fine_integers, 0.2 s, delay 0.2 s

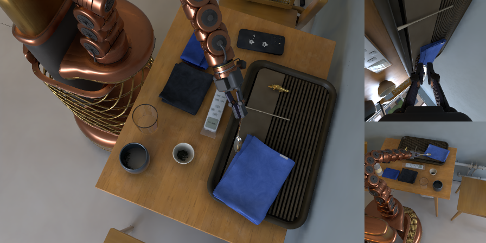R 601 -140 109, 61 -54 -58, 75 15 65, 8. Camera 563 -518 999, -12 30 -94, 93 36 -1
60069,-14001,10850,16051,14918,1124,806

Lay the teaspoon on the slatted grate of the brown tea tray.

64849,-12490,9978,11919,19461,-162,0
